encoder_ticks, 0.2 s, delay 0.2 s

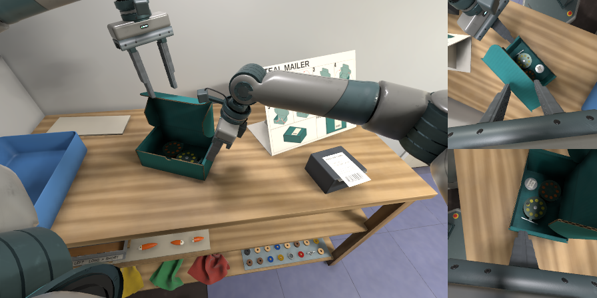R joints 92 -2 -91 90 96 -68 168, 502 248 85, -7 35 -93, 97 23 1, 0. L joints 128 63 -109 103 114 -96 102, 535 407 257, 2 -13 -99, -89 45 -8, 57. Torso joints 581. Base. Head 24 44. Camera 129 47 531, 66 28 -70, 40 -92 1
3096,2025,1017,3072,3137,1272,3960,0,3501,2769,809,3219,3345,961,3209,57,581,0,0,2048,2316,2550

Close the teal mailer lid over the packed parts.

3092,2020,1010,3065,3136,1269,3958,0,3525,2818,828,3346,3291,928,2912,60,580,0,0,2048,2318,2550
